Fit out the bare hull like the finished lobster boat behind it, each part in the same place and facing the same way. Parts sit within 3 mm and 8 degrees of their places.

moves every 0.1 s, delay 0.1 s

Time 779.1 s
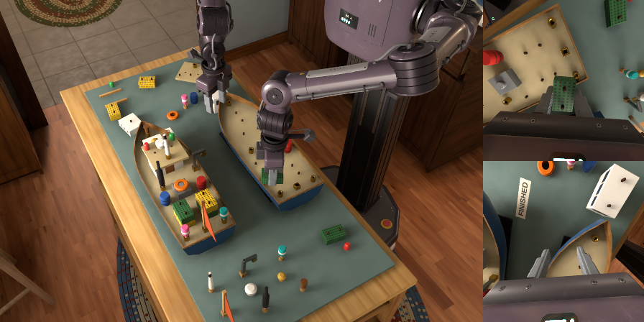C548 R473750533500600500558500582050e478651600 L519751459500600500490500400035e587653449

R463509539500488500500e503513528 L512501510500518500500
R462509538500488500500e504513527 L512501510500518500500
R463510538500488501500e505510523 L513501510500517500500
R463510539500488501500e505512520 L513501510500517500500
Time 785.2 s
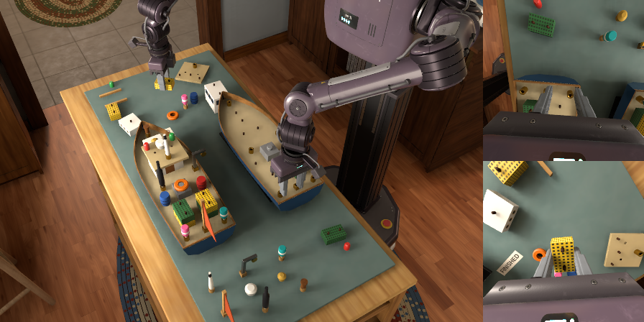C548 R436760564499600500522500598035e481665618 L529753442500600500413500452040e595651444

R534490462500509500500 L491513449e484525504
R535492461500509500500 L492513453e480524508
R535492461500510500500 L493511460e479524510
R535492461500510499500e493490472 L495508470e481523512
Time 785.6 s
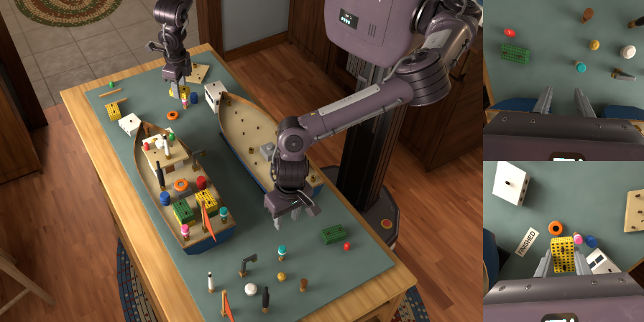C548 R451755547500600500536500593035e479663611 L524759421501600500412501452040e588661447

R535491461500510499500e493487468 L497506481e483516511
R535491462500510500500e495486466 L499503489
R536492462500510500500e496490465 L501501495
R535494462500510500500e498490462 L502501499
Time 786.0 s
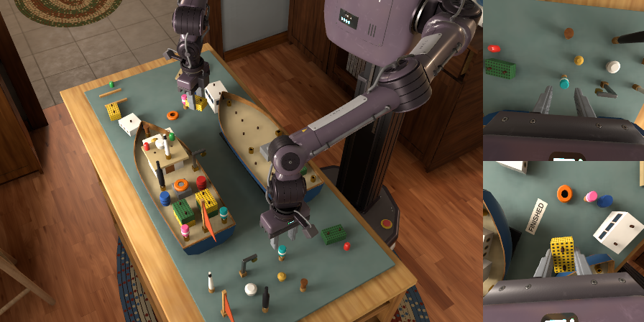C548 R466752530500600500549500587035e477658597 L522761413500600500412500452040e584665449

R535496461500510500500e500489459
R535497461500509500500e502494458
R535498461500509500500e504498458
R535499461499510500500e508495456
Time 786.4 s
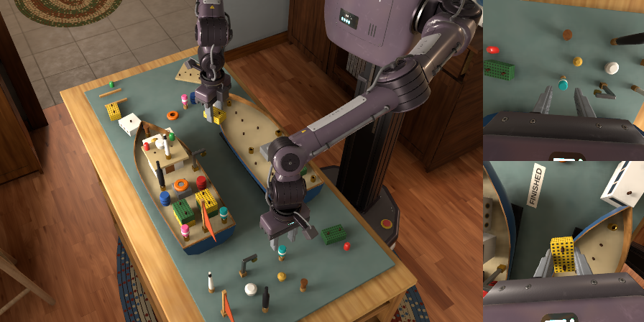C548 R481750513500600501561500579035e478655580 L522761413500600500412500452040e584665449

R535499461499510500500e512492454 L502500501
R535499461500510500500e514497454
R535499461500510500500e516501456
R535499462499510500500e521496456
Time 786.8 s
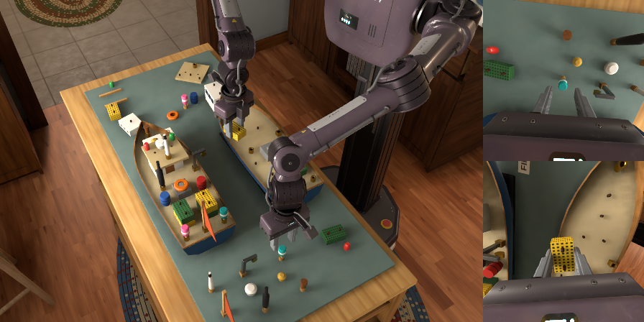C548 R496749495500600501573500569035e483654560 L522761412500600500412500452040e584665449

R535499462499510500500e524496457
R534499462500509500500
R533502463500509500500
R529506467499508500500
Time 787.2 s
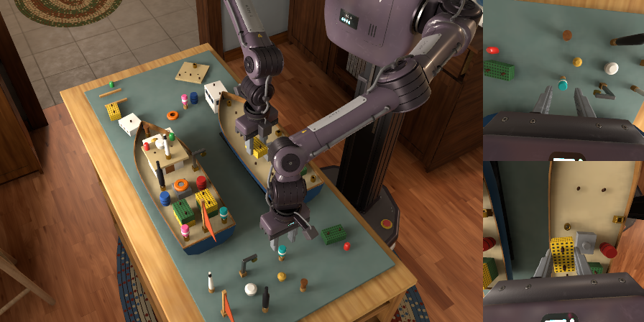C548 R511749478500600501582500557035e494654543 L522761412500600500412500452040e584665449

R523510475499507500500
R516511483499505500500
R511510490
R506507495500501500500
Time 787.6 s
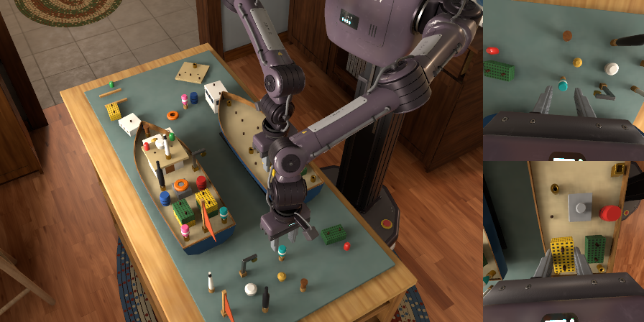C548 R520753467500600500587500549035e502659534 L522761412500600500412500452040e584665449

R503504499500501500500
hold
R500501501
R500500501
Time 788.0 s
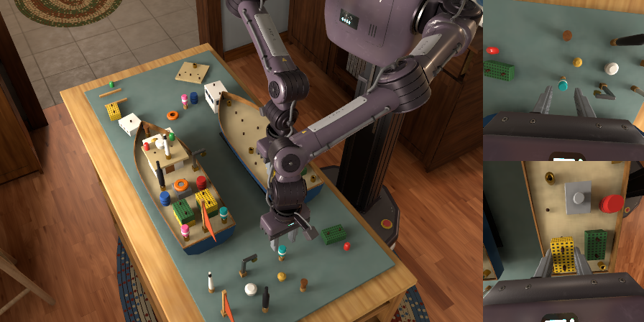C548 R521754466500600500587500549035e503660533 L522761412500600500412500452040e584665449

hold
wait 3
R499501503 L502500503
R498501503 L502500504
hold
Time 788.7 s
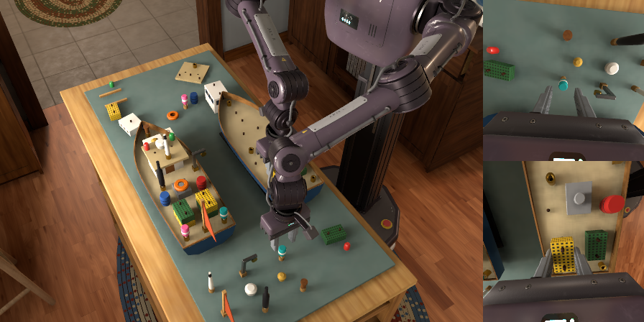C548 R521754466500600500587500549035e502660534 L523761413500600500412500452040e584665449

L501500502
hold
hold
R500504502 L502505502
R501510502 L502513502
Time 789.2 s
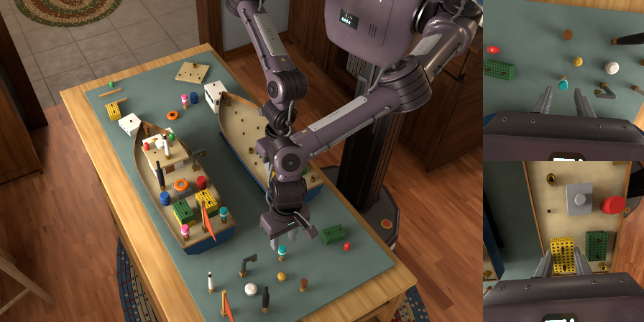C548 R521755466500600500587500549035e502660534 L522761413500600500413500452040e584665449

R501511502 L501521502e491521508
R500509501e504502497 L501526502e489526510
R500507501 L502524503
R501505501 L502517502
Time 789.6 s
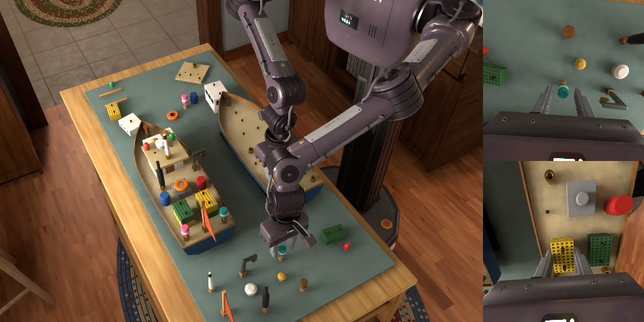C548 R520759466500600500587500549035e503661533 L522771413500600500412500452040e582674451

R501506502 L502510502
R500507502
R500506502
hold
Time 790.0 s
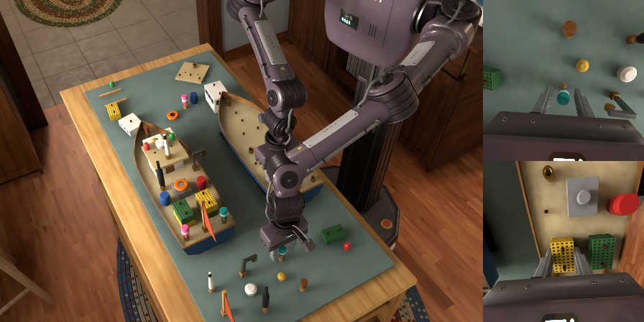C548 R521761466500600500587500549035e503663533 L522774413500600500412500452040e581676452

hold
R500502502501500500510 L502500502500500500471
hold
hold
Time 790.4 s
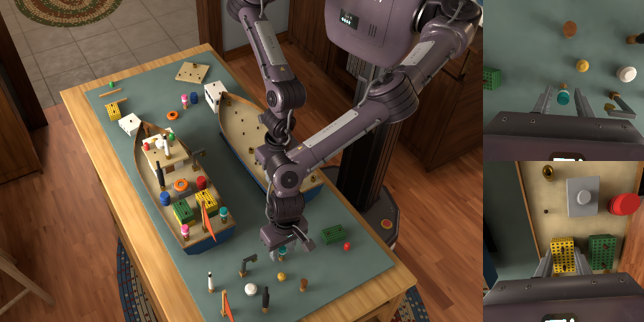C548 R521761466500600501587499549042e503663532 L522774413500600500412500452040e581676452

hold
hold
hold
hold
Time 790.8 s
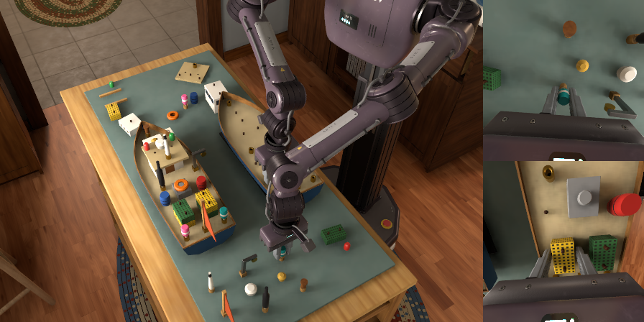C548 R520761467500600501587499549045e503663532 L522774413500600500412500452019e581676452

hold
R501498501 L502499502500500500492
R500492501 L502495502
R500486502499501500495 L502491502
R499478503 L502485503
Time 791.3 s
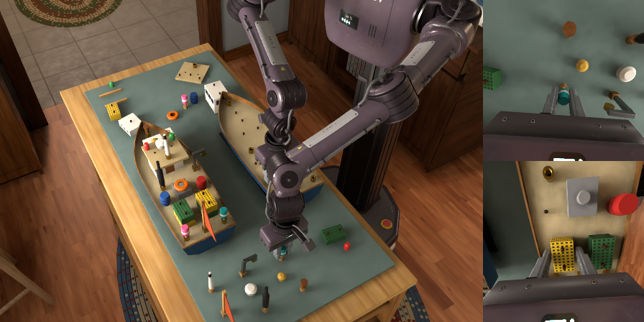C548 R521759466500600501587499549045e503661533 L522773413500600500412500452019e581674452

R498475506 L502481504
R495479510500501500500 L504480506
R488486517500502500500e491482512 L505483509
R479492528500504500500e483481522 L507486512
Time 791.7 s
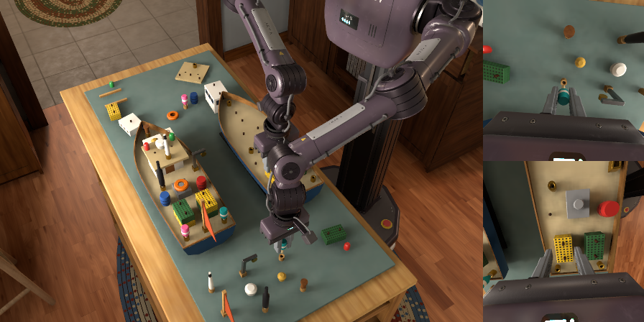C548 R519749469500600500588500547040e499654538 L523765414500600500412500452019e586668448

R472496539500506500500e475488532 L509488517
R469499543500507500500 L511488523
R468501544500507500500 L512489527
R469502544500507500500 L514490528
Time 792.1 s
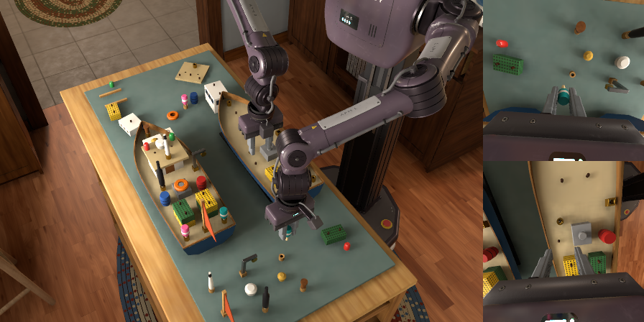C548 R506748485500600500592500539040e487651555 L527759422500600500412500452019e595662443

R469503543501506500500 L514490528
R469504542501506500500e486497539 L514490528
R469504542500507500500 L513489528
R469503543500507500500 L514490528
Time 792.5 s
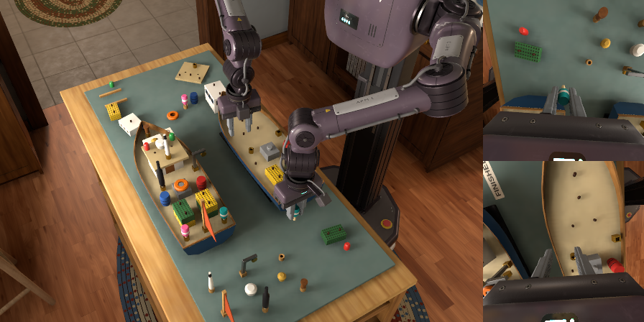C548 R492749504500600500596500530040e480651574 L532754434500600500412500452019e603659439

R469503543500506500500 L514490528e511492497
R469503543500506500500 L514490528e508488499
R469504543500507500500 L514490528e505484501
R469505542501507501500 L514491527e504487501
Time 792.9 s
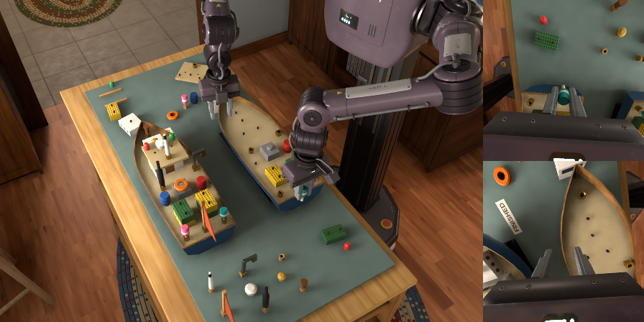C548 R478750523500600500598500520040e477652594 L538750446500600500412500452019e608654438

R470507541501507501500 L514493527e505492500
R470510541500507500500 L514496527
R470513541500506500500 L513498525
R470514541500506500500 L510500521
